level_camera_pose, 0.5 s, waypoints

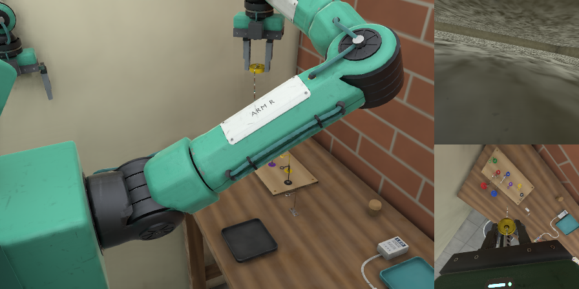R 89 345 864, -1 100 -1, 96 0 -29, 38. L -506 417 861, 0 100 0, 93 0 38, 110. Camera 709, -2 55 83, 100 3 0
R522586466499600499596500471038 L373604465500600500593500538110

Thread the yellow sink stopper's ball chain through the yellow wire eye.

R541586476500600499599500486032
